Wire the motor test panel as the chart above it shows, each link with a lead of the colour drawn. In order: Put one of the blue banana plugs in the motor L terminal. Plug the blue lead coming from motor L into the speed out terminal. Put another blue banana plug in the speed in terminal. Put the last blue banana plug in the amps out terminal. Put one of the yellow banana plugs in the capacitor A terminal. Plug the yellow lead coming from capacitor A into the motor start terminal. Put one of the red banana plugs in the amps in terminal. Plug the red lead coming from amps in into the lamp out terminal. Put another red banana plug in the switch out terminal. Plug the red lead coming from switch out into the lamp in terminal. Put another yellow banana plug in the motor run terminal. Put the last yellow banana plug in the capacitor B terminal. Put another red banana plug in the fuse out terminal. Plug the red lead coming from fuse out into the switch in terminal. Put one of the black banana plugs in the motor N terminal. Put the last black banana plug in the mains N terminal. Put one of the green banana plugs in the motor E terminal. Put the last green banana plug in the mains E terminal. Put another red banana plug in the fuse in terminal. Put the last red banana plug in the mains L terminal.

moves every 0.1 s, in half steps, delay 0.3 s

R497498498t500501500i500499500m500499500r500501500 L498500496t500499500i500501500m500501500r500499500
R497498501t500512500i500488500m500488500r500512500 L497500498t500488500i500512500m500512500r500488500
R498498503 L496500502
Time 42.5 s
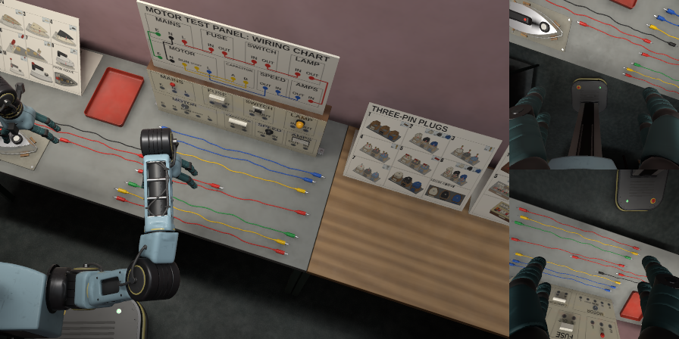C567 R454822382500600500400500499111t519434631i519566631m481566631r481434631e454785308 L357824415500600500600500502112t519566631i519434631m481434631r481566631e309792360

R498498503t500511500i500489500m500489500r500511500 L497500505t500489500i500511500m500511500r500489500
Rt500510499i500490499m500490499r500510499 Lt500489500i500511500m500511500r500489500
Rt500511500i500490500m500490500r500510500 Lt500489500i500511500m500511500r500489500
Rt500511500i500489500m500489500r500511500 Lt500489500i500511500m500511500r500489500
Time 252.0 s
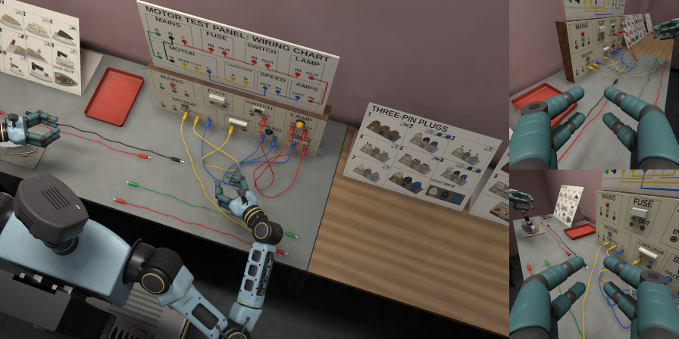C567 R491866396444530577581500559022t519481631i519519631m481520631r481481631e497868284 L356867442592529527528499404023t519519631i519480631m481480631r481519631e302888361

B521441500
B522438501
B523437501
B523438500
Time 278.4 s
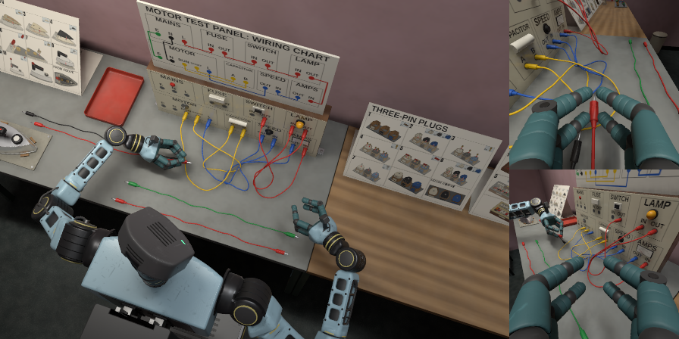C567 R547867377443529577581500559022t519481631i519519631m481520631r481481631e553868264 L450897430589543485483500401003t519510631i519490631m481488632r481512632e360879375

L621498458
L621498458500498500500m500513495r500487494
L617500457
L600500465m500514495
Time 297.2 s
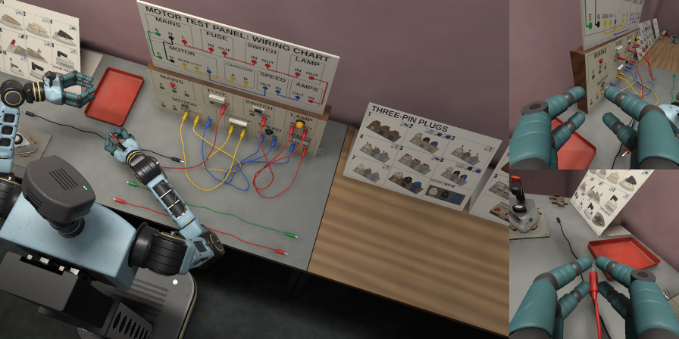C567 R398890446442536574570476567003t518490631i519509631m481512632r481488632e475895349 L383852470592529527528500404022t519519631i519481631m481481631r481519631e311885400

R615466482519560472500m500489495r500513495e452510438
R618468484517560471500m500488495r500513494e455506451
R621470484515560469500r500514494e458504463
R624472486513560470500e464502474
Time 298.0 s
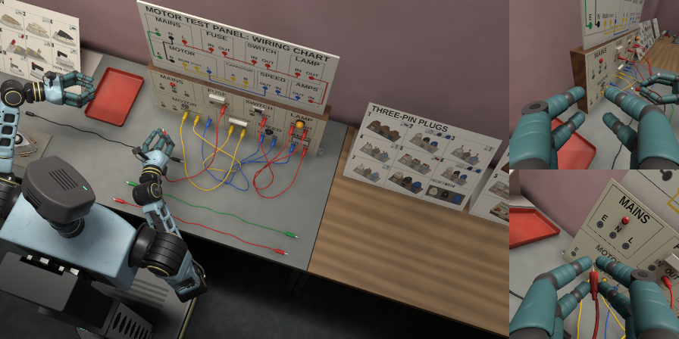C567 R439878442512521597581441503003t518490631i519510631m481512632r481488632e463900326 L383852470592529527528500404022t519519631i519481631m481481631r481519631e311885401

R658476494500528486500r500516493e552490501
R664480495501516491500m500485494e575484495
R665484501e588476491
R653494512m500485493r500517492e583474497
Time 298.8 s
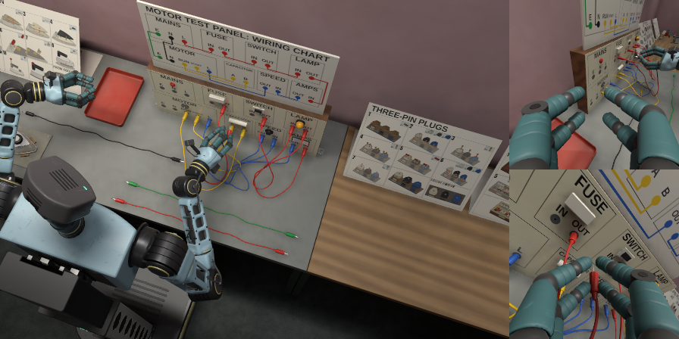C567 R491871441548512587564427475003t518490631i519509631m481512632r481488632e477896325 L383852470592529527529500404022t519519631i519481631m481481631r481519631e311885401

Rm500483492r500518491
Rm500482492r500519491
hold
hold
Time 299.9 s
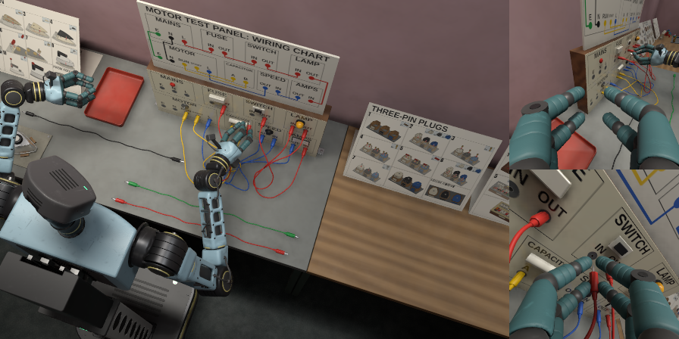C567 R504874446549513587564427475003t518490631i519509631m481512632r481488632e482894328 L383852470592529527529500404022t519519631i519481631m481481631r481519631e311885400

R503496517497500501500m500479490
R507494526496500499500
R507496526
R507498522m500478489r500523488
R505498515
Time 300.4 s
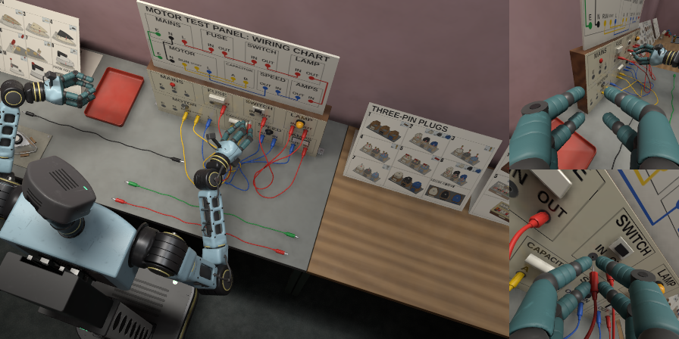C567 R504874447549513586564427475003t518490631i519509631m481511632r481488632e483894329 L383852470592529527529500404022t519519631i519481631m481481631r481519631e311885400

R501496513
R498494511r500524488
R496494509
R497496508m500477488r500524487
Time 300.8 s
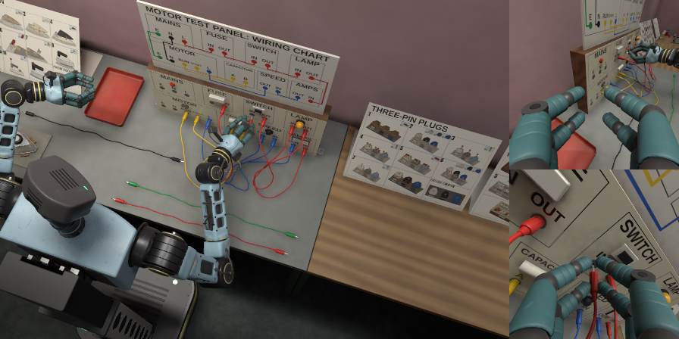C567 R505873452549514586564427476003t518490631i519509631m481511632r481489632e483894334 L383852470592529527529500404022t519519631i519481631m481481631r481519631e311885400

hold
R499498504r500525487
Rm500476488
hold
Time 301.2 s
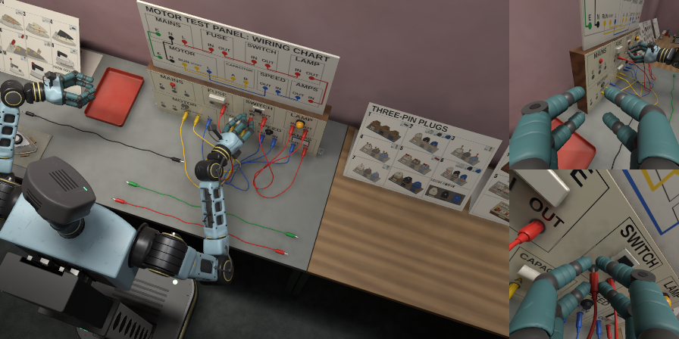C567 R505872454549514586564427476003t518490631i519509631m481511632r481489632e483894336 L383852469592529527528500404022t519519631i519481631m481481631r481519631e311885400

hold
R500498507m500476487r500526486
R501498510
R503498514m500475487
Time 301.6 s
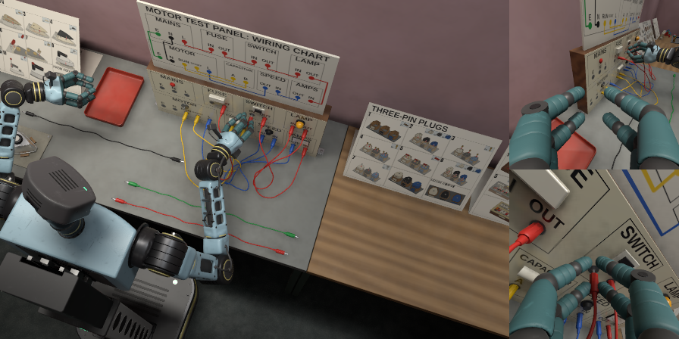C567 R504872454549515586564427476003t518490631i519509631m481511632r481489632e483894336 L383852469592529527528500404022t519519631i519481631m481481631r481519631e311885401

R503498514
R506498513r500527486
R506500516m500475486
R507502519m500474486r500527485e508494513
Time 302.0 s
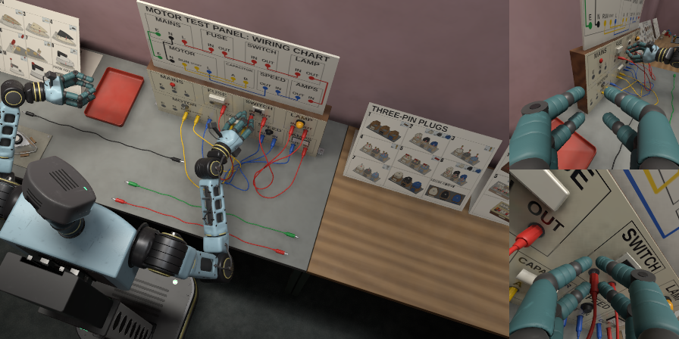C567 R505872455549515586564427476003t518490631i519509631m481511631r481489632e483894338 L383852469592529527529500404022t519519631i519481631m481481631r481519631e311885401

R508502520
Rr500528485
hold
Rr500528485
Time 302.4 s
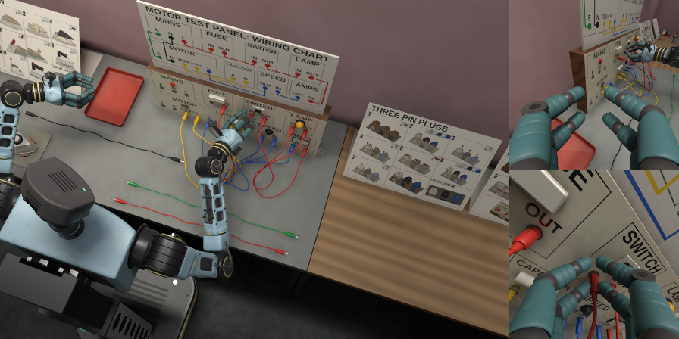C567 R505872456549515586564427476003t518490631i519509631m481511631r481489632e483894339 L383851469592529527528500404022t519519631i519481631m481481631r481519631e311885401

Rm500473486
hold
Rr500529484
R502500504500500500500
R499500497t500494500i500506500m500478487r500523486
R499500497t500484500i500517500m500489491r500512490
Ri500516500m500492491r500509490
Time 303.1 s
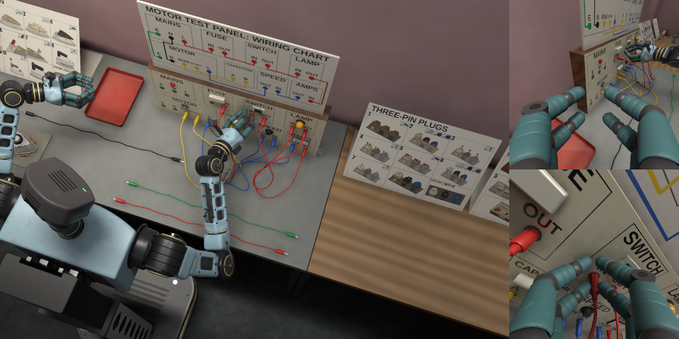C567 R505872457549515586564427476003t518490631i519509631m481511631r481489631e484893340 L383851469592529527529500404022t519519631i519481631m481481631r481519631e311885400

Rm500494492r500506492
Rm500496495r500504494
Rm500498497r500502497
Rt500498501m500500499r500499499
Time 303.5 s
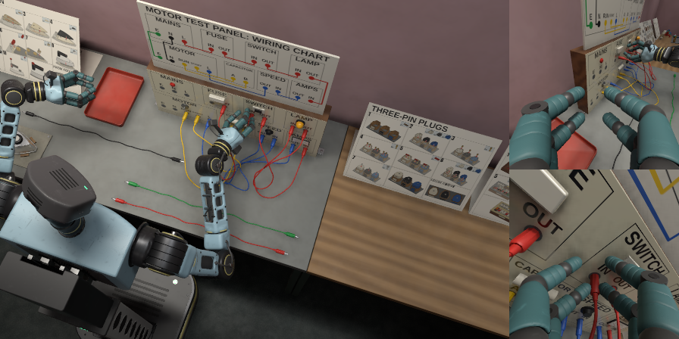C567 R505872457550515586564427476030t518477631i519523631m481513628r481489628e484893340 L383852470592529527529500404022t519519631i519481631m481481631r481519631e311885401

Rt500499500m500502500r500497500
Rm500504501r500495502 L502500497
R499498494m500506502r500492503 L514508490
R498498492m500509504r500490504 L535520480
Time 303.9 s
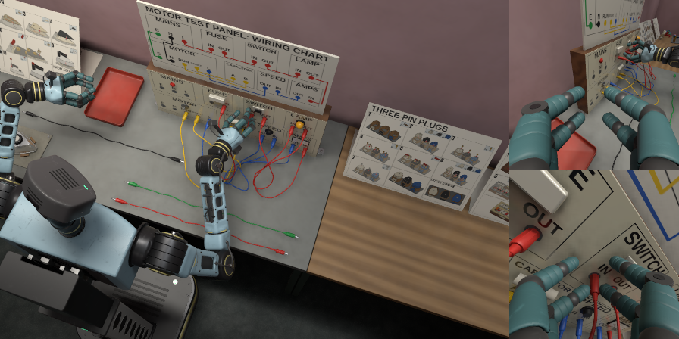C567 R505872457549515586564427476036t518474631i519526631m481514626r481487626e484893339 L383852470592529527529500404022t519519631i519481631m481481631r481519631e311885400

R492494480m500509504r500491504 L567542463500502500500
R483488465501498503500 L596560448500506500500
R479478445502488511500 L617574438501516503500
R479468431505474522500 L625580434499528504500
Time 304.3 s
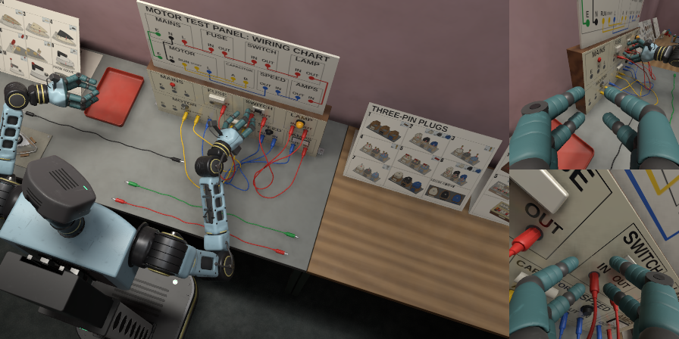C567 R505872456549515586564427476036t519474631i519526631m481520629r481479629e484893339 L387854468592529527529500404022t519519631i519481631m481481631r481519631e311886399

R484462427505462532500m500501500r500499500e572452406 L625584434500540507500
R486462431504454538500 L621586436499550509500
R490464438500452540500 L615586442500556512500
R493468445497450541500 L610588446500560512500
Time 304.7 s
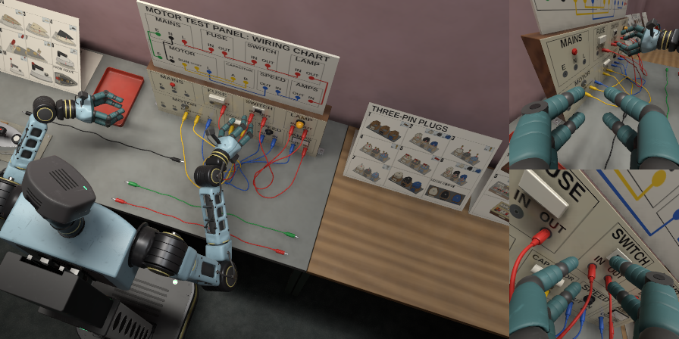C567 R501868447540517590571432481036t519474631i519526631m481525631r481475631e486893331 L406867458593531517518500402022t519519631i519481631m481480631r481519631e317890396

R495472449494450542500 L603594448501560513500
R496476452494450542500t500505500i500494500m500495500r500505500 L595598450502558511500
R498480456491450542500 L581602457503550509500
R501484462489452543500m500495500r500505500 L564600465503538507500
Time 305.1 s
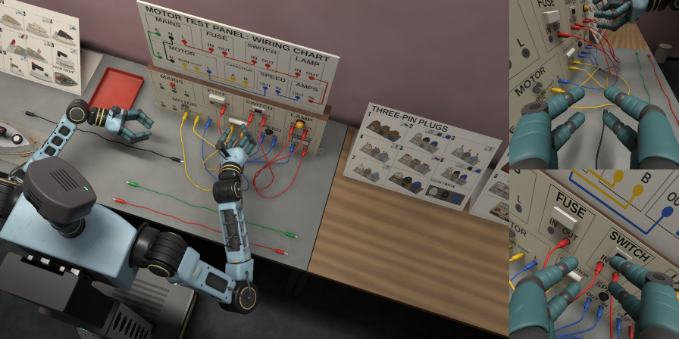C567 R499863437509524597587451504036t519474631i519526631m481526631r481474631e500879314 L427882448592537486485500401022t519519631i519481631m481480631r481519631e327891401

R501490465485452541500i500495499m500496499r500504499 L543584475502522504500
R498498463484452539500t500511496i500483493m500483494r500517494 L523562487
R491510458484454535500t500505499i500492498m500492498r500508498 L509534494
R488520456486460529500t500512496i500482493m500483494r500517494 L499514497502500501500
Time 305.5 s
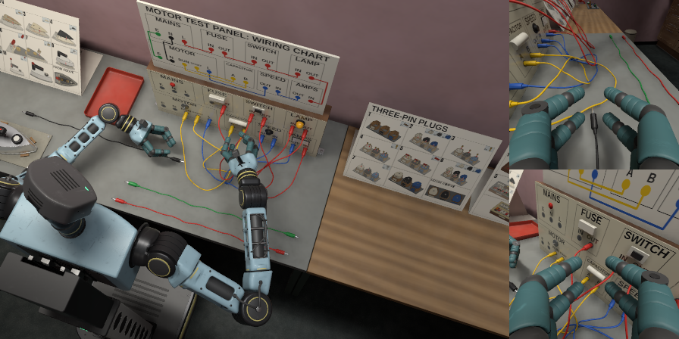C567 R499862430479528593592472529027t519478631i519521631m481522631r481478631e509859303 L440898441584541463460500408022t519519631i519481631m481480631r481519631e341890407

R486526460491474518500t500495502i500508503m500508503r500492503
R488524468494486508500t500495502
R490516479
R495508489
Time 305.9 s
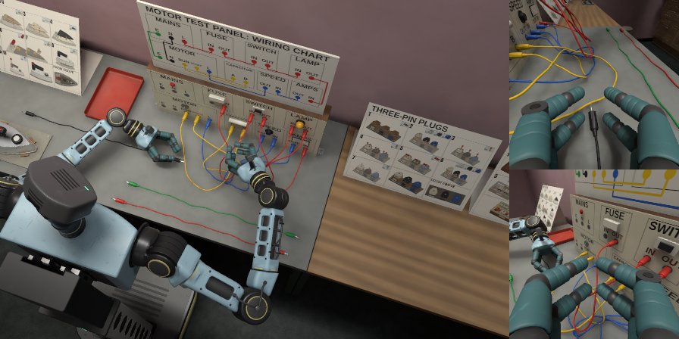C567 R497864422447529580583497556003t519488628i519507627m481508627r481492627e509862305 L443906439582542460456500410022t519519631i519481631m481480631r481519631e344890407

hold
hold
hold
hold
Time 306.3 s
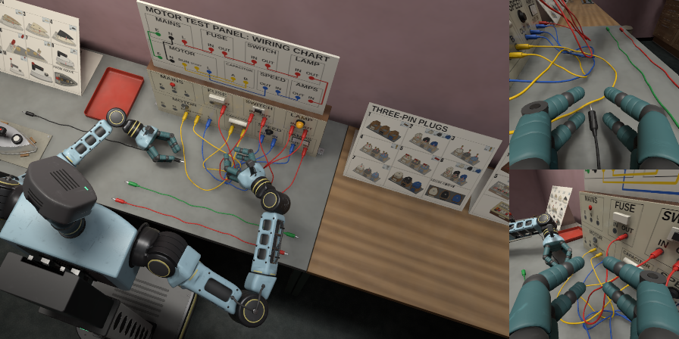C567 R496867419443529577581500559021t519481631i519518631m481519631r481481631e507864303 L443906439581542460456500410022t519519631i519481631m481480631r481519631e344890407

hold
R496498499
R494496498
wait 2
L497498498
hold
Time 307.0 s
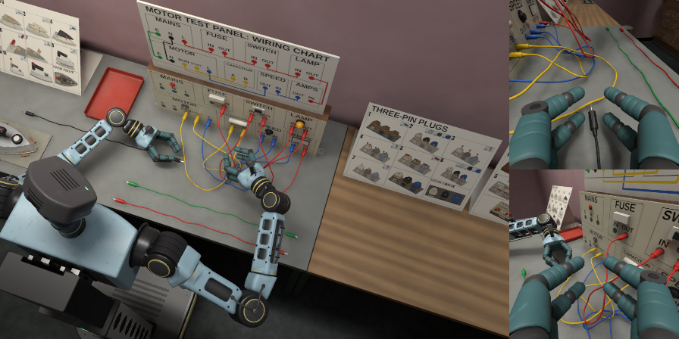C567 R496867419443529577580500559022t519481631i519519631m481520631r481481631e507864304 L443906439581542460456500410022t519519631i519481631m481480631r481519631e344890407

hold
L498508499t500498499i500504499m500505499r500496499
L498520499t500490496i500516494m500516494r500485494
L498528499t500496499i500507498m500507498r500494498
L498532499t500489496i500517493m500517493r500483493
L498526499t500504503i500493503m500493503r500507503
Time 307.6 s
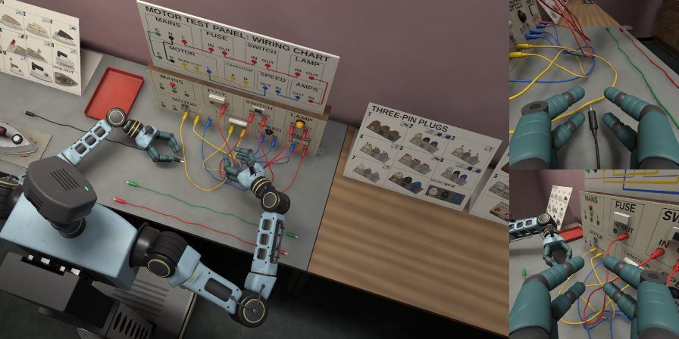C567 R496867419443529577580500559022t519481631i519519631m481520631r481481631e507864303 L443906439581542460456500410022t519519631i519481631m481481631r481519631e344890407

L497520498
Lt500507503m500488504r500511505
Lm500491503r500508504
Lm500496501r500503501
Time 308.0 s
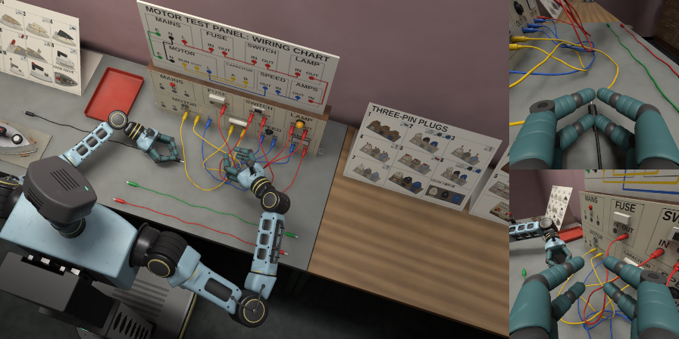C567 R496867419443529577580500559022t519481631i519519631m481520631r481481631e507864303 L443911439582542460456500410000t519510628i519494627m481493627r481507627e344890406

L498500499t500495500i500504500m500503500r500496500
Lt500495500m500505500r500495500
Lt500495500m500506500r500495500
Lt500495500i500504500m500506500r500494500
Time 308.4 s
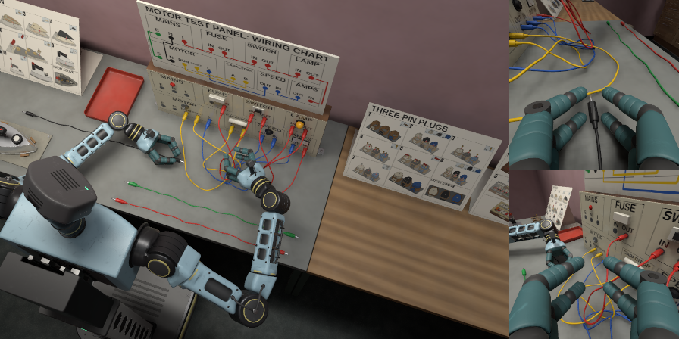C567 R496867419443529577580500559022t519481631i519519631m481520631r481481631e507864304 L443913439582542460456500410017t519517631i519484631m481482631r481517631e344891406

Lt500495500i500504500m500506499r500494499
Lt500495500i500504500m500501499r500496499
Lt500495500i500504500m500501499r500498499
Lt500496500i500504500
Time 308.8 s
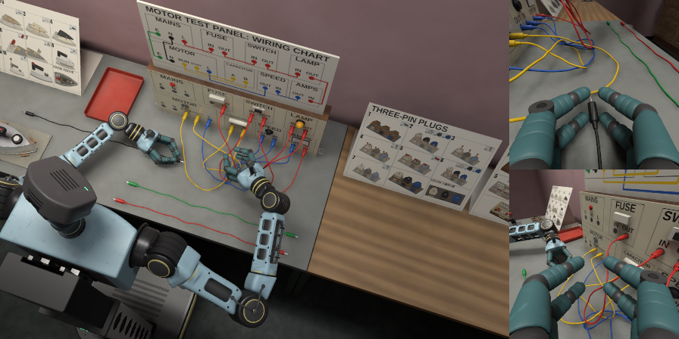C567 R496867419443529577580500559022t519481631i519519631m481520631r481481631e507864303 L443913439581542460456500410007t519511631i519488631m481486632r481514632e344890406

Lt500503500i500499500m500504500r500496499
Lm500505500r500495499
Lr500494499
Li500499500m500506499r500493499
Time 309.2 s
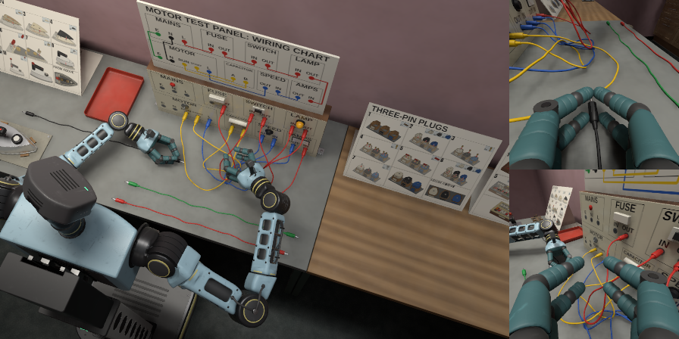C567 R496867419443529577580500559022t519481631i519519631m481520631r481481631e507864304 L443913439581542460456500410000t519506631i519492631m481487631r481514632e344890406

R498500499 Lr500493498
Lm500506498r500492498
Lm500507497r500492497
Lr500491497
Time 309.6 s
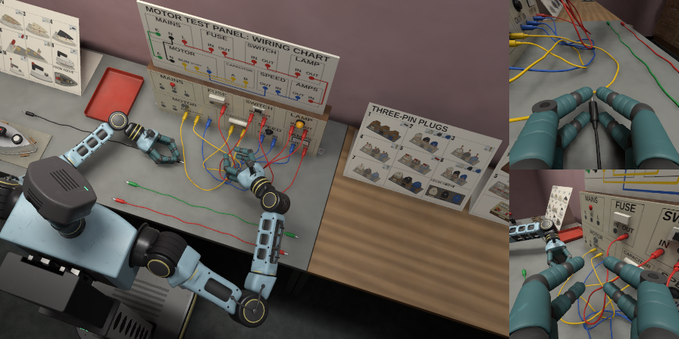C567 R496867419443529577580500559022t518481631i519519631m481520631r481481631e507864304 L443913439582542460456500410003t519510631i519491631m481488632r481513632e344890406

Lm500508497
Lm500508497r500490496e494496506
Lm500509497e486490515
L497500501m500509496r500489496e481488518
L492498502r500489496e483490515
L486494503m500510496r500489495
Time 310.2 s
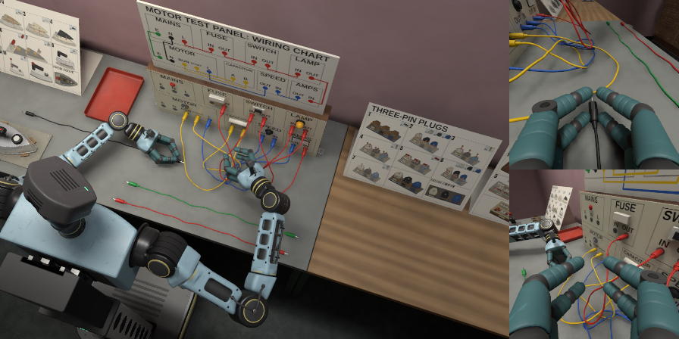C567 R496867419443529577580500559022t518481631i519519631m481520631r481481631e507864304 L443913439581542460456500410003t519510631i519491631m481488632r481512632e344890406

L480492506r500488495
L478486505m500511495
L484474502m500512495r500488495
L498460492500498500500
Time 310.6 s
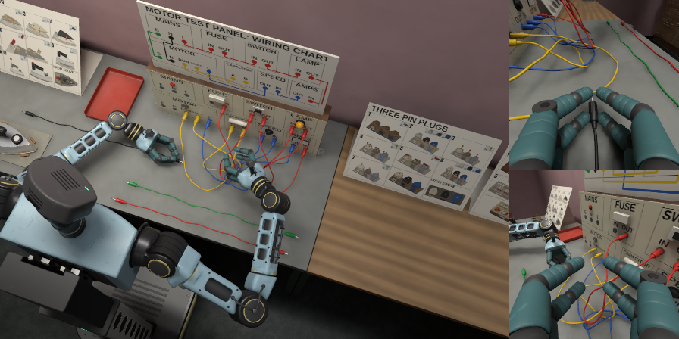C567 R496867419443529577580500559022t519481631i519519631m481520631r481481631e507864304 L442912439581542460456500410003t519510631i519491631m481488632r481512632e341889409

L519442467500492500500m500513495
L539434442500486500500m500513494r500487494
L554438418500482500500m500514494
L566450407500478500500
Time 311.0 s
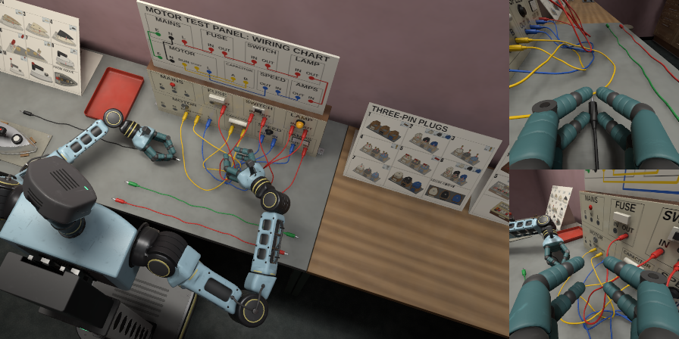C567 R496867419443529577580500559022t519481631i519519631m481520631r481481631e507864303 L440908439582543461457500410003t519510631i519491631m481488632r481511632e339888409

L577464402499476497500m500515494r500486494
L584474402499476497500
L589482408499476497500m500516493
L597488415499478497500
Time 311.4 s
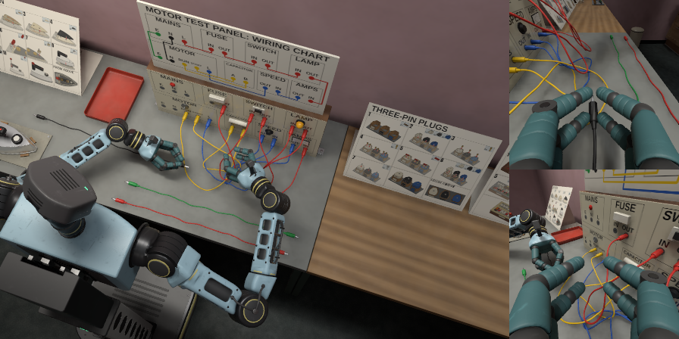C567 R496867419443529577580500559022t519481631i519519631m481520631r481480631e507864303 L450898426585544471467500405003t519510631i519491631m481488632r481511631e338891405

L604494425501482498500m500517493r500485494
L606498438501486498500
L593500456m500517492
L565496474500494500500m500518492r500484493
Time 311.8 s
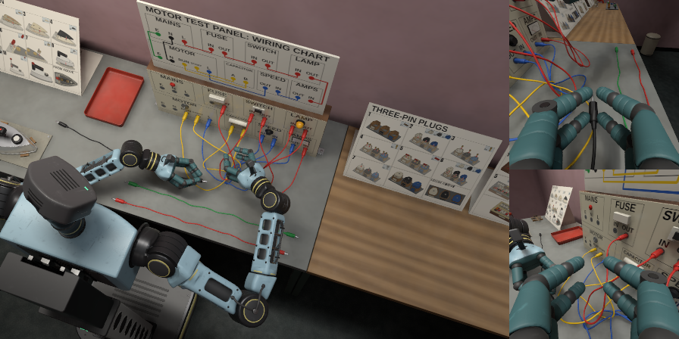C567 R496867419443529577580500559022t518481631i519519631m481520631r481480631e507864304 L467895411589542482481500402003t519510631i519491631m481488632r481511631e347894398

L517478485500494500500
L472460498503488499500
L434456521505470496500m500519491r500483492
L412464547509452494500
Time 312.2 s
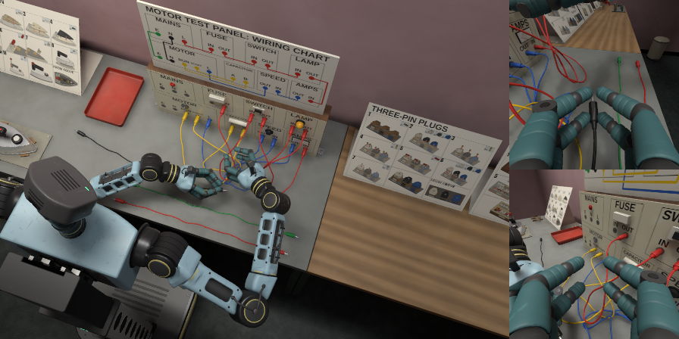C567 R496867419443529577580500559022t519481631i519519631m481520631r481480631e507864304 L482895404590542487486500401003t519510631i519491631m481488632r481512632e361894393

L406480570510438492500
L409494584512434493500m500520491r500482492
L415508593512432496500
L417516596514432497500m500520490
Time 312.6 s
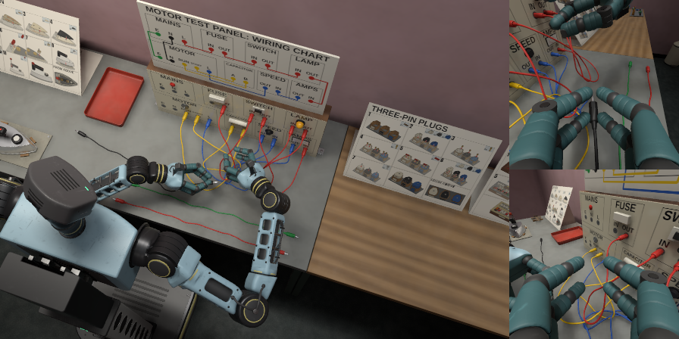C567 R496867419443529577580500559022t519481631i519519631m481520631r481480631e507864304 L471888409591540505505503400003t519510631i519491631m481488632r481511632e355897388

L422522600514432500500m500521490r500481491
L426526602514432500500e512496419
L430532607513432502500e526494438
L436538609512432503500m500521489r500480491e532494466
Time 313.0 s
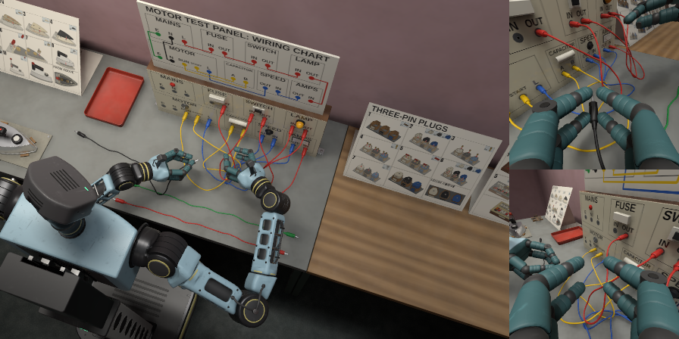C567 R496867419443529577580500559022t519481631i519519631m481520631r481480631e507864304 L457888425583536543543509410003t519510631i519491631m481488632r481512632e348900374

L441542612513434506500m500522489e534496499
L451544611513436506500e533496534
L463546607511442505500r500479490e531496561
L475544596509452504500m500522489e532494571
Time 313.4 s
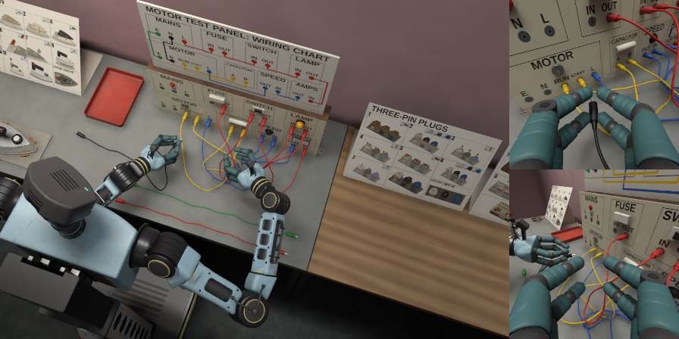C567 R496867419443529577580500559022t519481631i519519631m481520631r481480631e507864304 L445894444560532574574515434003t519510631i519491631m481489632r481512632e351900363

L485536574506468502500m500523488e522494565
L493526551503484502500r500478489
L498516525
hold
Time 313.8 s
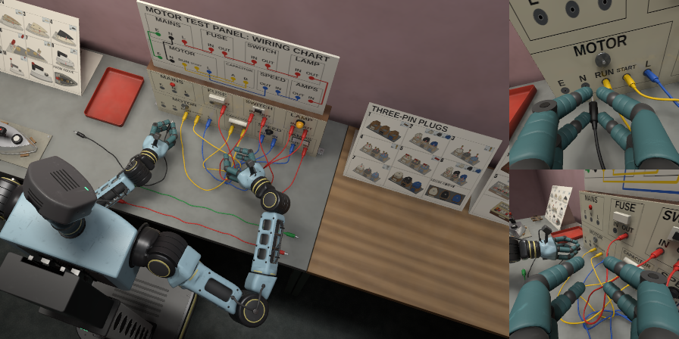C567 R496867419443529577580500559022t519481631i519519631m481520631r481480631e507864304 L438901463532528590590520462003t519510631i519491631m481489632r481512632e356899371

Lm500524488r500477489
Lm500524487
Lr500477488
L498498503r500476488
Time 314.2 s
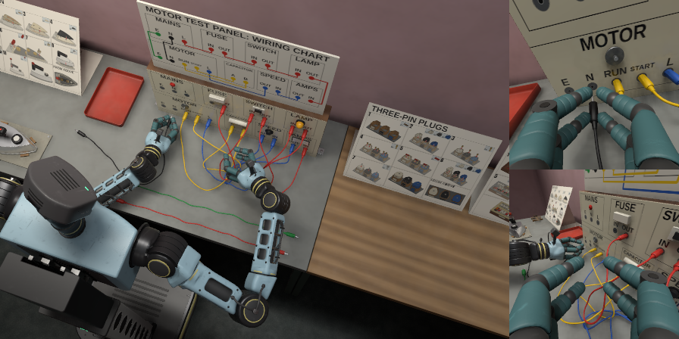C567 R496867419443529577580500559022t519481631i519519631m481520631r481480631e507864304 L438904468528527592592521466003t519510631i519491631m481489632r481512632e357898377

L501498510m500525487
L505498518
L508500524r500476487e508494527
L508500524m500525486r500475487e506494535
L506498520e501494534
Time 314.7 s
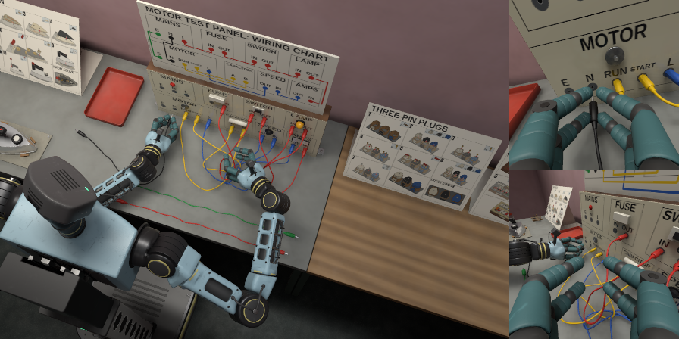C567 R496867419443529577580500559022t518481631i519519631m481520631r481480631e507864304 L438904468528527592592521466003t519510631i519491631m481489632r481512632e358898378

L502496516m500526486e500494529
L502494511r500474486e501496520
L501494510
L500492507m500526485
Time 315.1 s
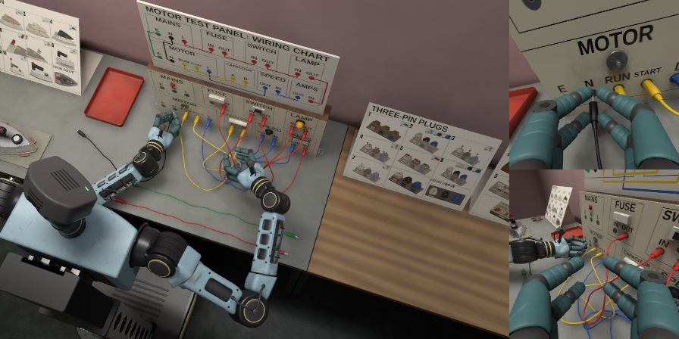C567 R496867419443529577580500559022t519481631i519519631m481520631r481480631e507864304 L440904473528527592592521466003t519510631i519491631m481489632r481512632e359897383

L500492507m500527485
L500494507r500473485
hold
hold
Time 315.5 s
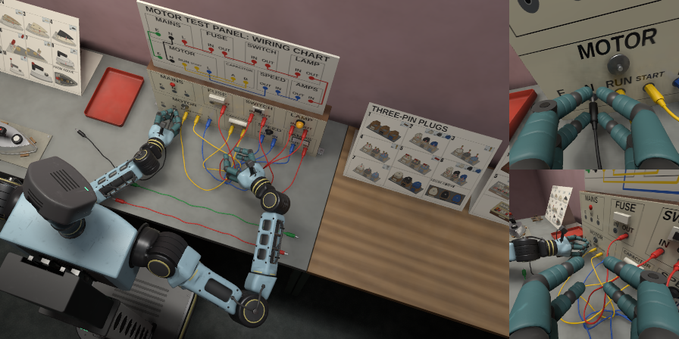C567 R496867418443529577580500559022t519481631i519519631m481520631r481480631e507864304 L440903474528527592592521466003t519510631i519491631m481489632r481511632e359897385

L500496507
L501496513r500472485
L502496516m500528484
L503498514r500472484
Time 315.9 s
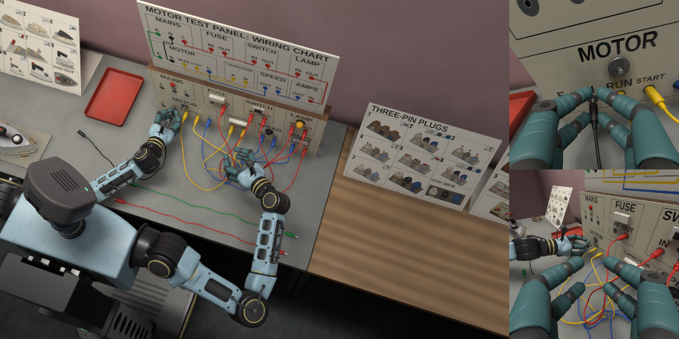C567 R496867418443529577580500559022t519481631i519519631m481520631r481480631e507864304 L440903474528528592592521466003t519510631i519491631m481489631r481511632e359897385

L503498514
L503500517r500471484
L503500521m500529484
L503500524r500471484
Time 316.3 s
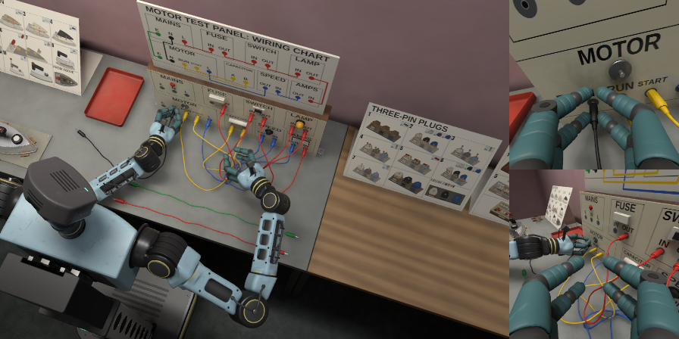C567 R496867418443529577580500559022t519481631i519519631m481520631r481480631e507864304 L441902476528528592592521466003t519510631i519491631m481489631r481511631e360896386

Lm500529483
Lr500471483
Lr500470483
hold
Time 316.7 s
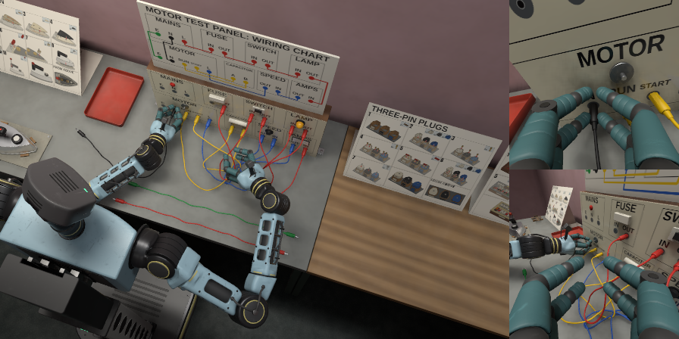C567 R496866418443529577580500559022t519481631i519519631m481520631r481480631e507864304 L441902477528528592592521466003t519510631i519491631m481489631r481511631e361895388

Lm500530483
L501502513
L500500507500500500500r500469483
L497500501t500506500i500494500m500524485r500475485
L497500501t500516500i500483500m500513489r500486489
Li500484500m500511489r500489489
L497498501m500509490r500491490
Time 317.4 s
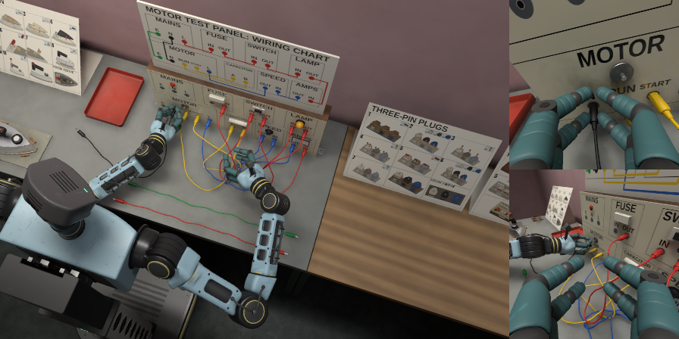C567 R496867418443529577580500559022t519481631i519519631m481520631r481480631e507864304 L441902477528529592591521466004t519510631i519490631m481489631r481511631e361895388

Lm500507493r500494493
Li500494501m500504496r500496496
Lm500502498r500498498
Li500494501m500499499r500500499
